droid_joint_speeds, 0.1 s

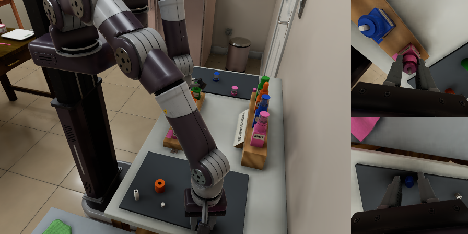R joints 29 73 34 33 0 41 -138, 496 -430 17, 0 0 -100, -95 -33 0, 35. L joints -48 58 20 81 1 21 -94, 347 -130 78, 0 0 -100, 63 -78 0, 29. Torso joints 890. Base. Camera 524 -780 646, -22 75 -62, 96 29 1

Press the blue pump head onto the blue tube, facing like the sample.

[0.00, -0.03, 0.02, 0.02, 0.00, 0.00, 0.00, 0.92, 0.01, -0.02, 0.00, 0.01, 0.02, 0.01, -0.03, 0.56, 0.000, 0.000, 0.000, 0.00]
